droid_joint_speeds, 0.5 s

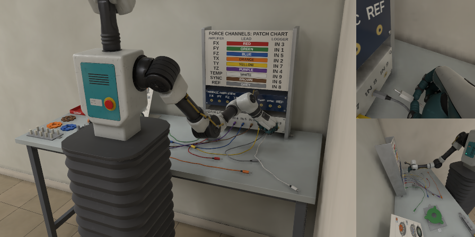R joints 32 15 62 -20 -72 99, 585 -457 66, 40 6 -91, -4 -100 -9, 0, tips 18 36 107, 19 52 108, 7 45 65, -11 43 58, -22 42 53. Torso joints 439. Base. Camera -929 -688 736, 84 40 -36, 42 -91 -5

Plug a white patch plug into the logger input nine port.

[-0.01, -0.02, 0.03, -0.02, -0.02, 0.00, 0.99, 0.000, 0.000, 0.000, 0.000, 0.000, 0.000, 0.000, 0.000, 0.000, 0.000, 0.000, 0.000, 0.000, 0.000, 0.000, 0.000, -0.001, -0.082, 0.005]
